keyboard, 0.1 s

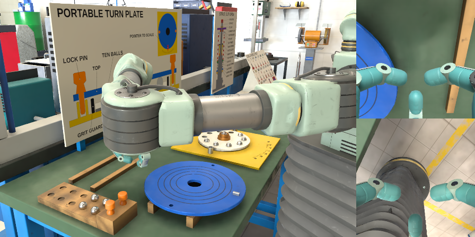R 592 255 1084, 0 100 0, 90 0 -44, 40, tips 0 -28 133, 24 14 133, -24 13 133. L -105 363 734, 1 100 1, -100 1 1, 24, tips 0 20 132, 17 -10 132, -17 -10 132. Base. Camera 424, 0 31 95, 100 -1 0

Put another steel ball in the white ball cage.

R> x1 L> a15 s18 q1
